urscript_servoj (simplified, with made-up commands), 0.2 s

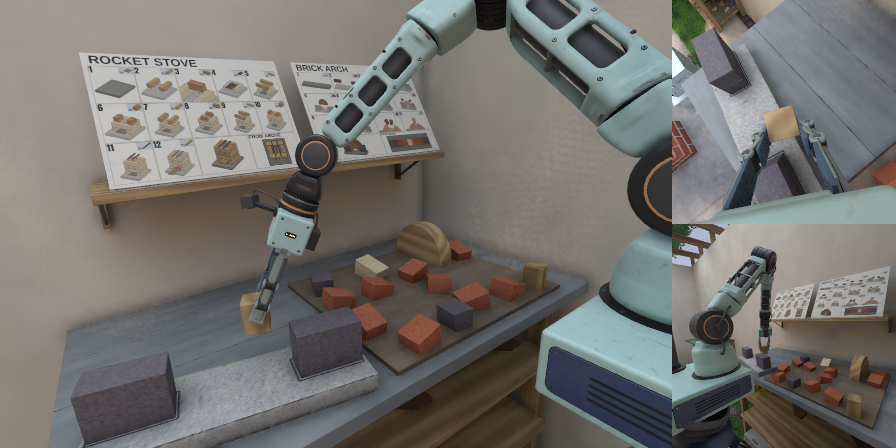R joints 2 40 41 108 -30 20 -11, 489 340 919, 18 38 -91, 90 -43 0, 43. Torso joints 367. Base. Camera -68 524 1222, 81 -51 -27, -54 -84 -5
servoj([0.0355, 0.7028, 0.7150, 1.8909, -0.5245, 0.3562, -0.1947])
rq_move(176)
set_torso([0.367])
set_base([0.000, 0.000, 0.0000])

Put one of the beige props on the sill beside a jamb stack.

servoj([-0.0393, 0.7613, 0.7416, 1.8580, -0.5574, 0.3481, -0.2459])
rq_move(193)
set_base([0.000, 0.000, 0.0001])
